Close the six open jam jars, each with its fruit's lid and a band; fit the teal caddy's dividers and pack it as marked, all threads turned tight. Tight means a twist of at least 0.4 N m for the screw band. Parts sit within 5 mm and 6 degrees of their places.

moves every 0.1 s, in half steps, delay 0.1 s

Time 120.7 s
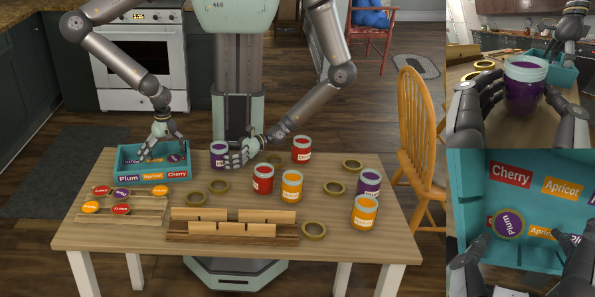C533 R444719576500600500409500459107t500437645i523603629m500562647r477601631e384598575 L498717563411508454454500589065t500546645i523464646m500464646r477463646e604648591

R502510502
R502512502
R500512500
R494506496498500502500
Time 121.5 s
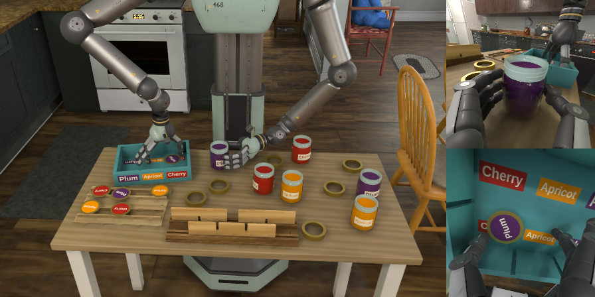C533 R442722573499600499409499459108t500436645i523603629m500562647r477601631e385599575 L499717563411508454454500589065t500546645i523464646m500464646r477463646e604648591

R481500485
R483500485
R487498487t500503500m500499500
R494492494t500507500m500495500
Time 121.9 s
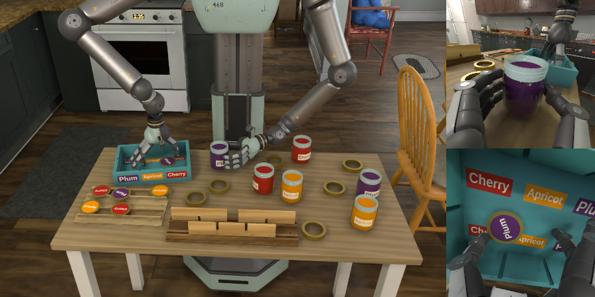C533 R438722570499600500409499459108t500436645i523603629m500562647r477601631e383597576 L498717563411508454454500589065t500546645i523464646m500464646r477463646e604648591

R504488498t500510500m500492500
R514492501500502500500t500511500m500490500
R520496501m500489500
R522498503500502500500t500506500m500489498
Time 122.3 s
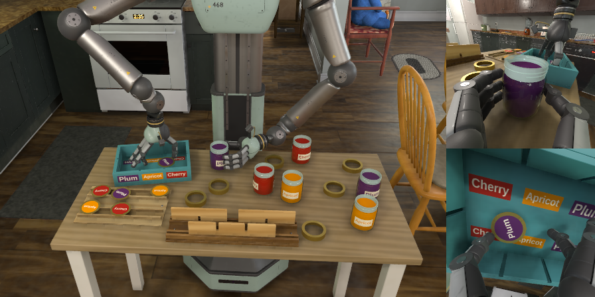C533 R439721569499600500408499460090t500445645i523603629m500553647r477601631e383596576 L498717563411508454454500589065t500546645i523464646m500464646r477463646e604648591

R522500503500504498500t500505500m500495500
R518500503t500506500m500496499
R514498501t500504499m500497500r500501499
R510498501t500510500i500497503m500476495r500499500
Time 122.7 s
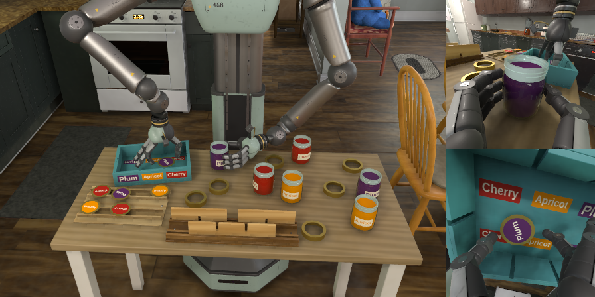C533 R443721569500600500408500462076t500451645i523603629m500545646r477601631e385598574 L498717563411508454454500589065t500546645i523464646m500464646r477463646e604648591

R508498500t500498500i500499500m500498499r500501498
R504498500500502500500t500500501
Rt500503500m500506501
Rt500503498i500504496m500505500r500504496
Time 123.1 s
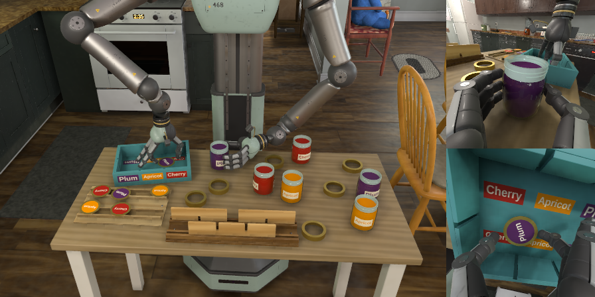C533 R444721569500600500407500462069t500453645i523599632m500539645r477598633e386598573 L498717563411508454454500589065t500546645i523464646m500464646r477463646e604648591

Ri500504496
hold
hold
R502506504t500500499i500502498m500500499r500505496
R502512504
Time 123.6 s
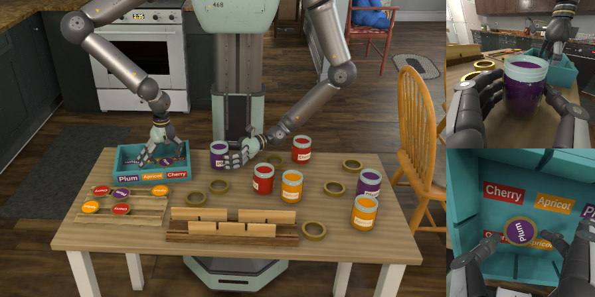C533 R444721569500600500407500462068t500456643i523599633m500542644r477598633e386598573 L498717563411508454454500589065t500546645i523464646m500464646r477463646e604648591

R502512504r500503498
R502510502i500505496r500503497
R500508502 Lm500522495r500522496
Ri500503497m500500501
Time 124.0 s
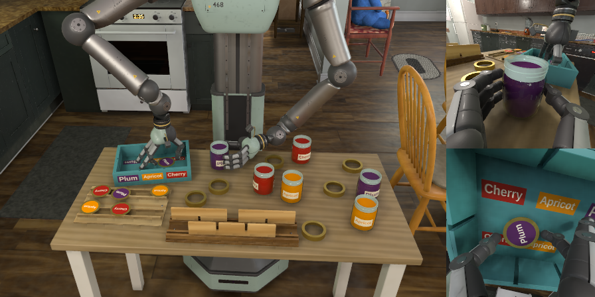C533 R444723569500600500407500462068t500457642i523599633m500542643r477601630e387599573 L499717563411508454454500589065t500546645i523464646m500464646r477463646e604648591

Ri500503497
Ri500503497
Rt500502498i500504497m500498499
R500508502t500504500i500503497m500494500r500499501
R500510502t500507499i500499501m500491499r500494505
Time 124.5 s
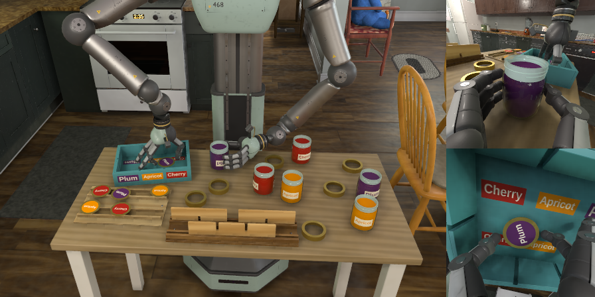C533 R444723569500600500407500462068t500456641i523601631m500542642r477603629e387600573 L498717563411508454454500589065t500546645i523464646m500464646r477463647e604648591

R500512502i500494505m500490499
R500514502r500494505
R500516504i500494505r500494505
R498516504t500506499i500494504r500494505
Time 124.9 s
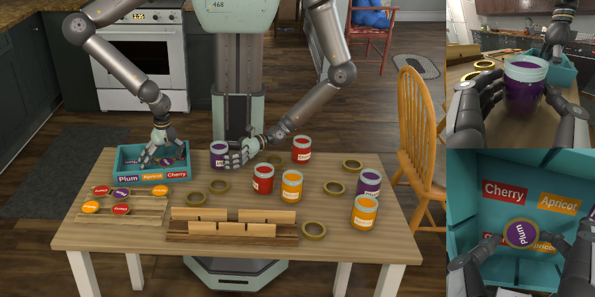C533 R444723569501600500407501462064t500458641i523596635m500540641r477597634e387600573 L498717563411508454454500589065t500546645i523464646m500464646r477463647e604648591

R496518502r500493505
hold
Ri500495503m500492499r500497502
Rt500507499i500494504r500497502
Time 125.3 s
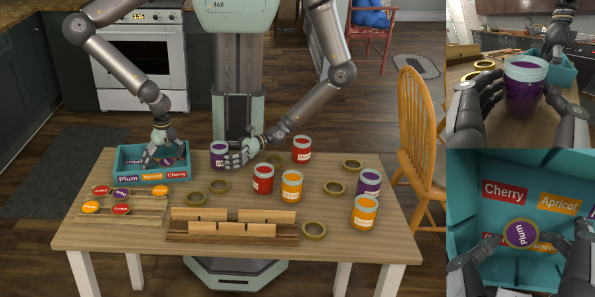C533 R444723569501600500407501462065t500457640i523591638m500540641r477589639e387600573 L499717563411508454454500589065t500546645i523464646m500464646r477463647e604648591

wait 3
R498516504
hold
hold
R496512502
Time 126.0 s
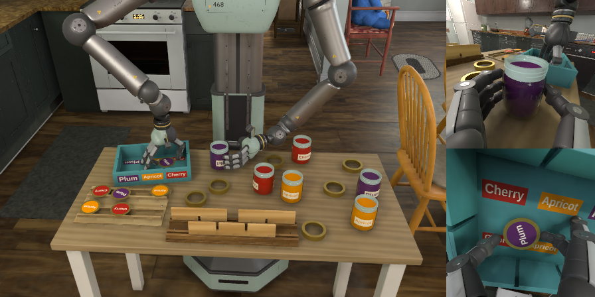C533 R445724569501600500407501462066t500457639i523586641m500541640r477588641e387600573 L499717563411508454454500589065t500546645i523464646m500464646r477463647e604648591

R496508502
R496502504
R496496504
R498488502t500506499m500497499
R500482502
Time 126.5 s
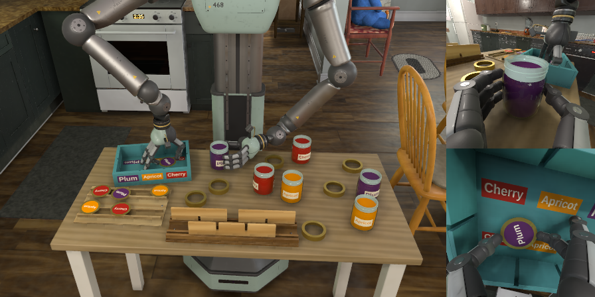C533 R444723569501600500407501463055t500461639i523586642m500534640r477587641e387600573 L498717563411508454454500589065t500546645i523464646m500464646r477464647e604648591

R502480502
R502482502t500501499m500499499
Rt500498496i500517487m500504496r500515488
R500496500t500500493m500502493
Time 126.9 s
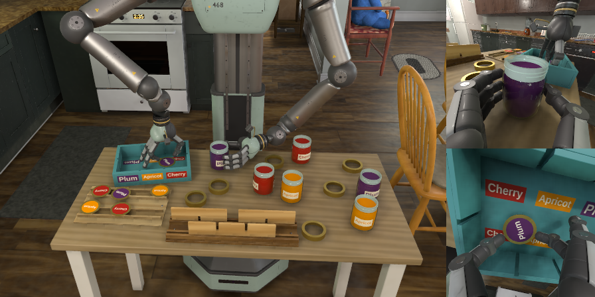C533 R444719570500600500407500462049t500465638i523585642m500531639r477587641e385598574 L498717563411509454454500589065t500546645i523464646m500464646r477463647e604648591

Rt500501493m500501493r500513490
Rt500502497m500501500
R502500502t500501501i500499501m500497500r500499501
Rt500499500i500501499m500499498r500500499
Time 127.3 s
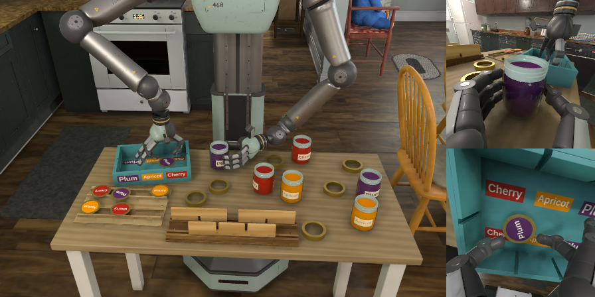C533 R444719569500600500407500462049t500466630i523601630m500533632r477603629e385597574 L498717563411509454454500589065t500546645i523464646m500464646r477463647e604648591

Rt500499502i500501500m500498499r500500499
Rt500500501i500500501m500498499r500499500
R502500502t500500503i500499501m500500503r500500501
R502504502t500495508i500499500m500506508
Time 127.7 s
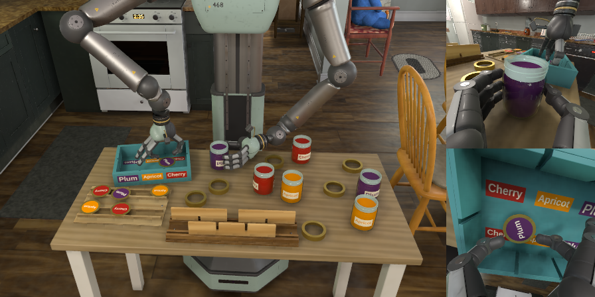C533 R444719569500600500407500462048t500465632i523603629m500531632r477601630e385598574 L498717563411509454454500589065t500546645i523464646m500464646r477463647e604648591

R502508502t500493509i500502498m500510511r500501499
R502510502t500492507m500509508
R504510502i500504496r500502498
R504510502i500504496r500502498
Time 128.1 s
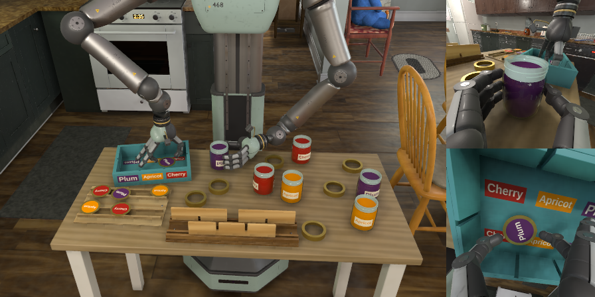C533 R444721569500600500407500462063t500459640i523600632m500540642r477600632e386599573 L498717563411509454454500589065t500546645i523464646m500464646r477463647e604648591

R502510502
R502506502i500502498r500504496
R502504502r500504496
hold
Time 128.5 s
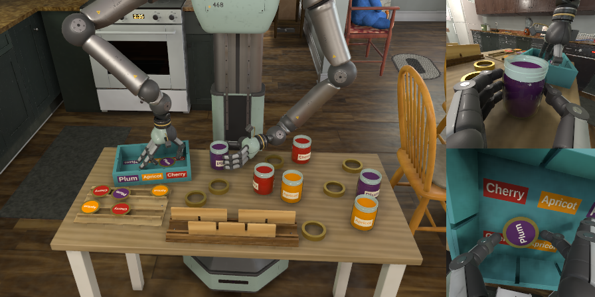C533 R445723570500600500407500462067t500457642i523600632m500542643r477599633e387600573 L498717563411509454454500589065t500546645i523464646m500464646r477463647e604648591

hold
Rt500501497i500504496m500498498r500504497
Rt500503499m500495499
Rt500508498i500501499m500486498r500500499
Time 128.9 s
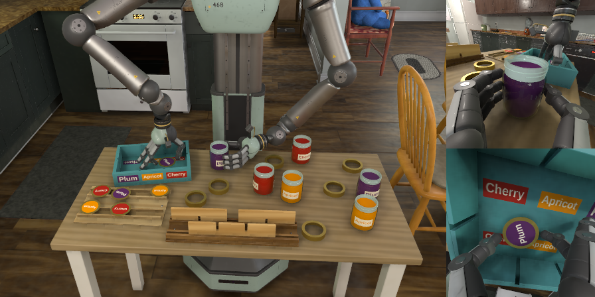C533 R445723570500600500407500462065t500458640i523598633m500541642r477600631e387600573 L498717563411509454454500589065t500546645i523464646m500464646r477463647e604648591

Rt500513498i500498501m500479496r500495504
R502502500t500513497i500495504m500481496r500494505
R500504500t500508498i500496503m500490498r500494505
R500506502t500506498i500498502m500491497r500494505
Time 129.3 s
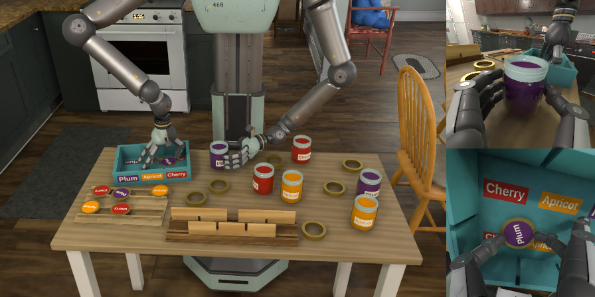C533 R445723569500600500407500462046t500466639i523593638m500530640r477597634e387600573 L498717563411509454454500589065t500546645i523464646m500464646r477463647e604648591

R500508502t500507498i500499501m500490497r500493505
Rt500508497i500499500m500488496r500493504
Rm500488496r500496503
Ri500499501r500495503
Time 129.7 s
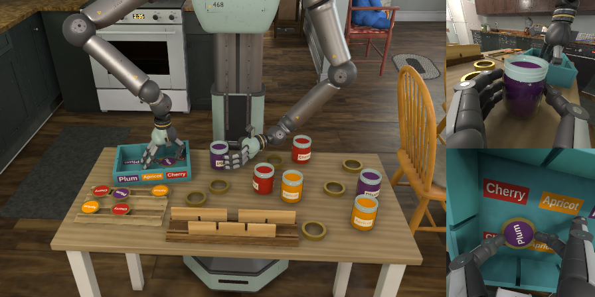C533 R445723570500600500407500462047t500466638i523589640m500530639r477588640e387600573 L498717563411508454454500589065t500546645i523464646m500464646r477463647e604648591

Rt500508497m500488496r500495503
Rr500498501
Rt500507497m500491496r500498501
Rt500505498i500501499m500494497r500497501
Rt500504499m500496499
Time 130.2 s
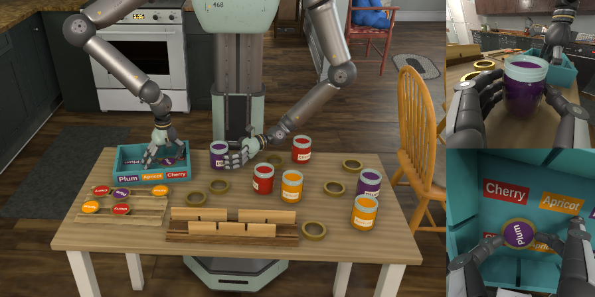C533 R445724570500600500407500462048t500464636i523588641m500530638r477586642e387600573 L498717563411508454454500589065t500546645i523464646m500464646r477463647e604648591

Rt500503499m500497499r500496502
Rt500504498m500497498r500494503
R500502502t500504498r500494503
R500498502m500497498
R502492502t500503498m500497498
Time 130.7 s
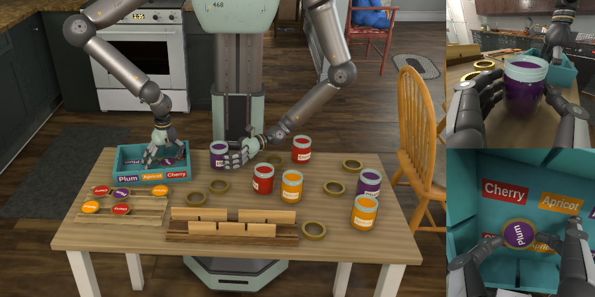C533 R445724569500600500407499462049t500464635i523586642m500532637r477584642e387601573 L498717563411509454454500589065t500546645i523464646m500464646r477463647e604648591

R502488502i500504497r500495502
R502486502r500497501
R500484500i500506496m500496498r500499500
Rr500501500
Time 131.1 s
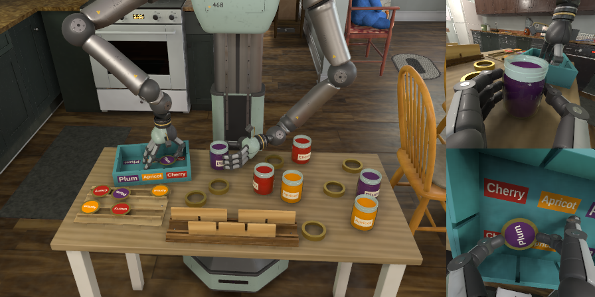C533 R445722570500600500407500462050t500465634i523584643m500533636r477579644e387600573 L498717563411509454454500589065t500546645i523464646m500464646r477463647e604648591

R502496502r500502499
Rt500503499m500496498
hold
R500496502
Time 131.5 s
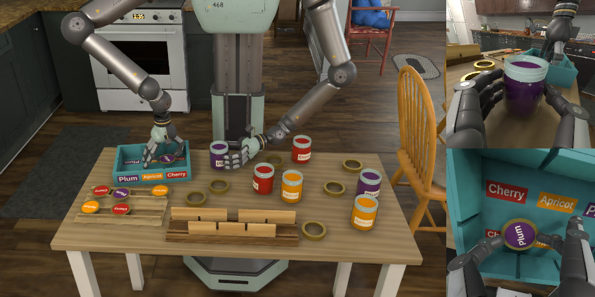C533 R445721569500600500407500462050t500465634i523587642m500533636r477580644e386599573 L498717563411509454454500589065t500546645i523464646m500464646r477463647e604648591

R500484502
R500468502
R502452502
R502440502
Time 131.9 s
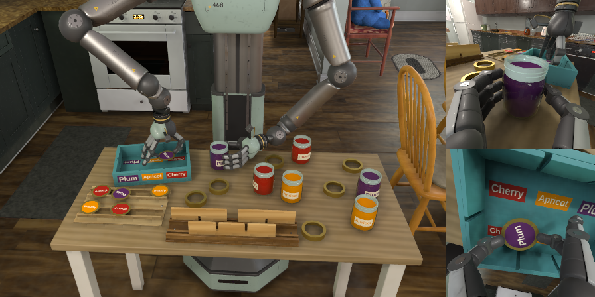C533 R444716570500600500407500462050t500465634i523587641m500533635r477581643e385597574 L498717563411509454454500589065t500546645i523464646m500464646r477463647e604648591

R506438502
R518446503
R548458505
R578468504500498502500e571506420
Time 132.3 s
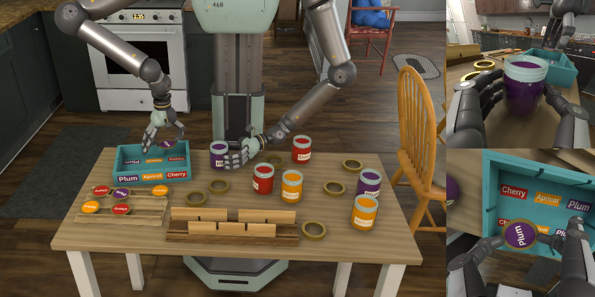C533 R447704570500600500407500463050t500465634i523587641m500533635r477581643e383591574 L498717563411509454454500589065t500546645i523464646m500464646r477463647e604648591

R596476503500498504500e595518405
R602480506e609522412
R602482508500500502500 Lt500461490i500522496
R600482508500500502500
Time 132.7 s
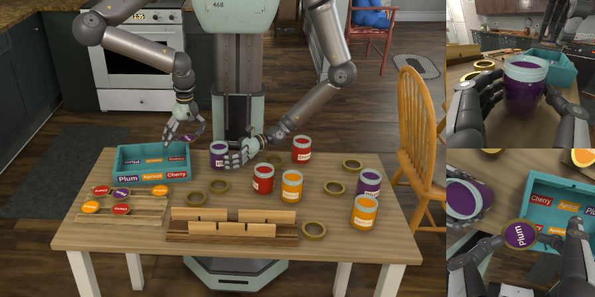C533 R468699570499600499408499462050t500465634i523587641m500533635r477581643e401594556 L498717563411508455454500589065t500546645i523464646m500464646r477464647e604648592

R600484508500500502500e630502437
R592484507500500502500e629482445
R568488504e602474464
R544492504500500502500e569474476
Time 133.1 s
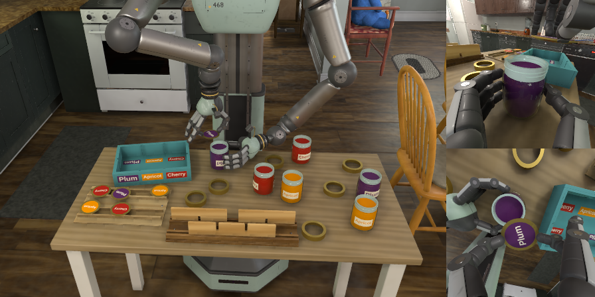C533 R489695571497600499408497461050t500465634i523587641m500533635r477581643e428594542 L499717563411508455454500589065t500546645i523464647m500464646r477463647e604648591

R518496503e537482488
hold
L498498500
hold
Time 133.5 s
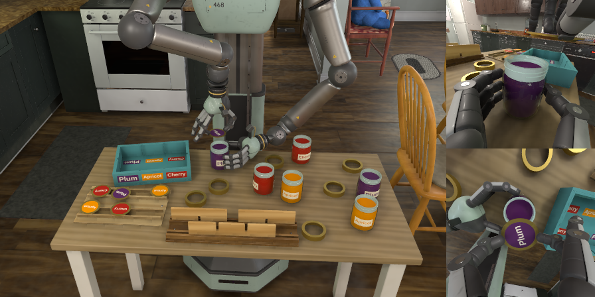C533 R492695571496600499408496462050t500465634i523587641m500533635r477581643e438591539 L499717563411508454454500589065t500546645i523464647m500464646r477463647e604648592

hold
hold
R504506492500500498500
R507516478500500496500
R508528470502500494500
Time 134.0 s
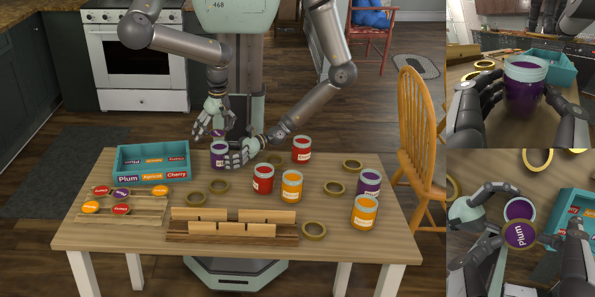C533 R493695570497600499408497461050t500465634i523587641m500533635r477581643e437591539 L499717563411509454454500589065t500546645i523464647m500464646r477463647e604648591

R508536470502500494500
R505530482
R500520496t500503498i500504497r500502500
Rt500502499i500508495m500497499r500507497
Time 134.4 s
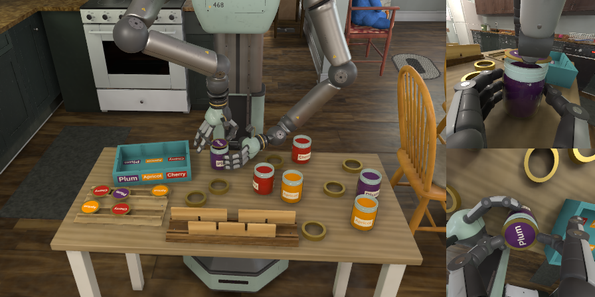C533 R494702564500600501408500462050t500465634i523587641m500533635r477581643e434594540 L499717563411509454454500589065t500546645i523464647m500464646r477463647e604648591

Rt500499501i500514490m500501501r500513492
R500496502t500497503i500512491m500505504r500517488
R500496502t500497502m500504502r500515489
R500496502t500494506m500507506
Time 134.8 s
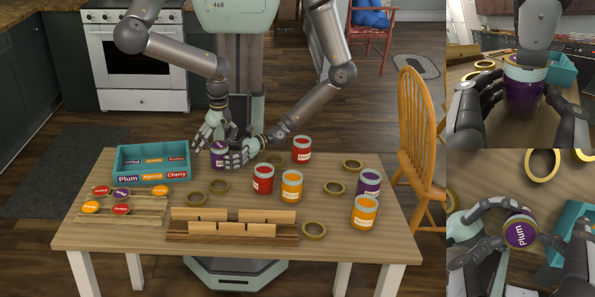C533 R494703564500600500408500462053t500464634i523595635m500534636r477593637e434595541 L499717563411508454454500589065t500546645i523464647m500464646r477463647e604648591

R500496502t500497503i500504497m500502501
R498494502t500496505m500503504
R498494502t500500499i500504496m500499500
Rt500497504i500503497m500503505
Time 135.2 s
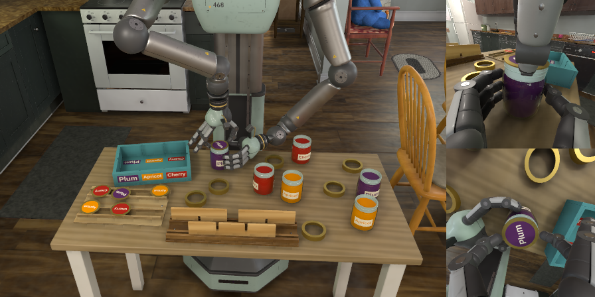C533 R495702564500600500408500462063t500459640i523599632m500540640r477602629e434594540 L499717563411508454454500589065t500546645i523464647m500464646r477463647e604648591

R500496502t500495504m500506505
hold
Ri500501499
Rt500499501
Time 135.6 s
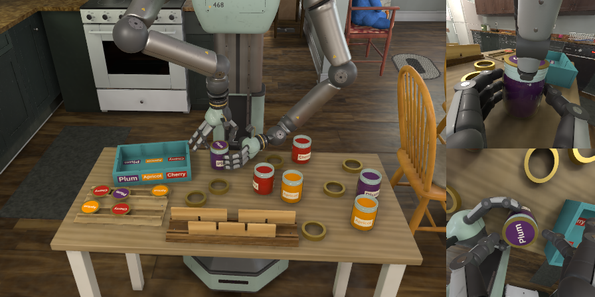C533 R495702564500600500408500462076t500452644i523602629m500546646r477602629e434594540 L499717563411508454454500589065t500546645i523464647m500464646r477463647e604648591

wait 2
R500486502
R500470504
R498448502
R498436502
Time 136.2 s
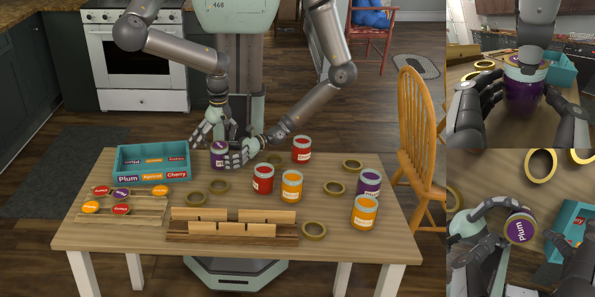C533 R495698564500600500408500462076t500452645i523603629m500546646r477602629e434592540 L499717563411508454454500589065t500546645i523464647m500464646r477463647e604648591

R500444502
R500462504
R500482502
R498494502
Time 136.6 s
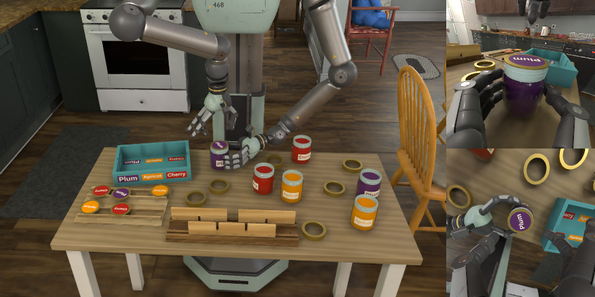C533 R495687565500600500408500462076t500452645i523603629m500546646r477602629e433584538 L499717563411508454454500589065t500546645i523464647m500464646r477463647e604648591

hold
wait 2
Rt500496501i500496503m500504501r500496503
Rt500487503i500487510m500512502r500487509
Rt500480502i500478514m500520501r500479513
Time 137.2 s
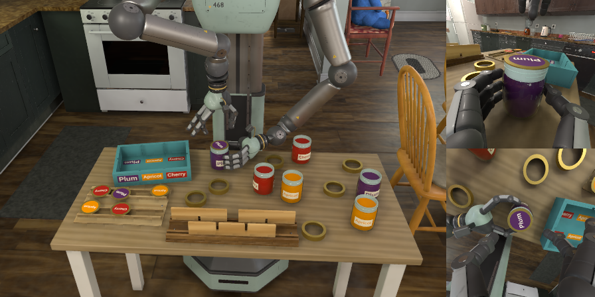C533 R494686564500600500408500462081t500450645i523600631m500549647r477600632e433584538 L499717563411508454454500589065t500546645i523464647m500464646r477463647e604648591

Rt500477499i500476514m500519500r500477513
Rm500513499r500483509
Rt500489498m500509499
Rt500495499i500496502m500505499
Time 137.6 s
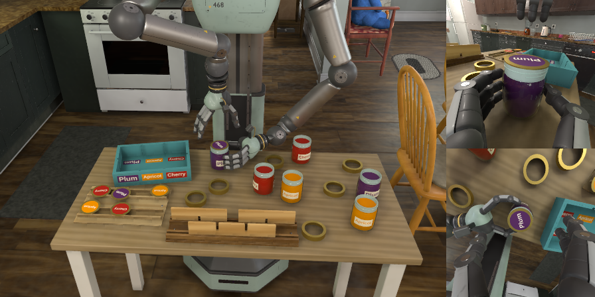C533 R494687564500600500408500462124t500428646i523577645m500570647r477576645e433584538 L499717563411508454454500589065t500546645i523464647m500464646r477463647e604648591

hold
R500500500t500502500i500497501m500499500r500497501
R501508488500506500500t500505500i500494500m500495500r500494500
R500516470500516500500t500509500i500491500m500492500r500491500
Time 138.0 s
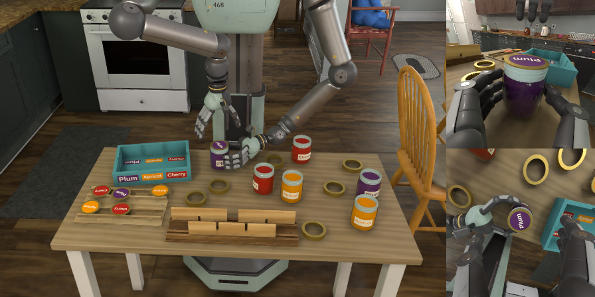C533 R495687564500600500407500462126t500426645i523573647m500573647r477573647e433584538 L499717563411508454454500589065t500546645i523464647m500464646r477463647e604648591

R497530444500530502500t500510500i500490500m500490500r500490500
R498542422500540502500t500510500i500490500m500490500r500490500
R499548410500546502500t500508500i500490500m500490500r500490500
R499552412498548502500t500506499i500489499m500490499r500489499
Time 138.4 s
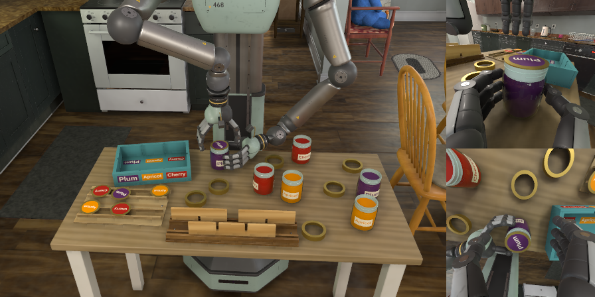C533 R494695550499600501401499485105t500437646i523560647m500560647r477560647e431587539 L499717563411508454454500589065t500546645i523464647m500464646r477463647e604648591

R499558416498544504500t500506499i500496499m500491499r500496499
R500562430498536502500t500506500i500496500m500496500r500496500
R500554456498524502500t500504500
R499540482498512500500t500505501i500492500m500494500r500492500
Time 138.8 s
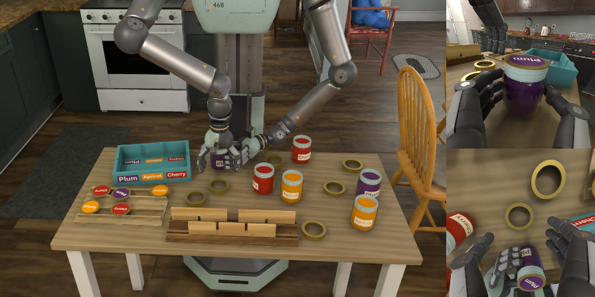C533 R494708533497600501401497516090t500444645i523553646m500552647r477553646e434595540 L499717563411508454454500589065t500546645i523464647m500464646r477463647e604648591

R498520496t500498500i500498500m500499500r500498500
R500504502498500500500t500501500m500499500
Rt500503499i500499500m500499500r500499500
Ri500501500m500501500r500501500
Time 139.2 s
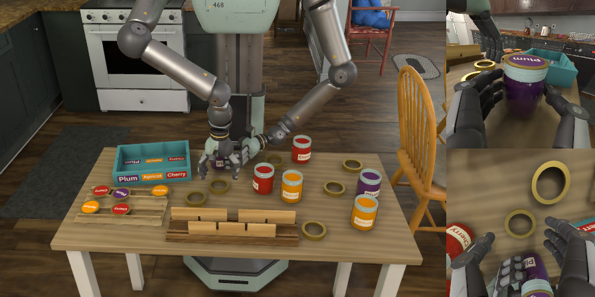C533 R494712532496600501402496519087t500445646i523549646m500549647r477549647e436598541 L499717563411508454454500589065t500546645i523464647m500464646r477463647e604648591

R498500502
R498510502
R498524504
R500540504
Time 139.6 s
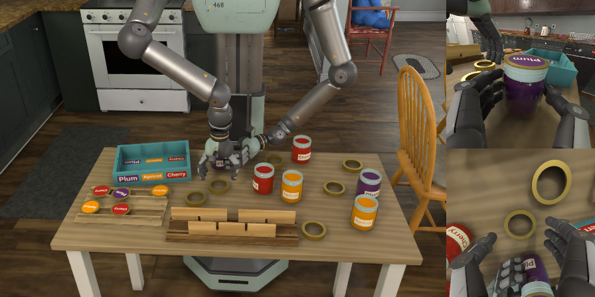C533 R494714532496600501402496519084t500448645i523550646m500550647r477550647e436599541 L499717563411508454454500589065t500546645i523464647m500464646r477463647e604648591

R500548502t500501500i500498500m500499500r500498500
R498540502t500505500i500494500m500495500r500495500
R498526502t500508500i500491500m500492500r500491500
Rt500511500i500489500m500489500r500489500
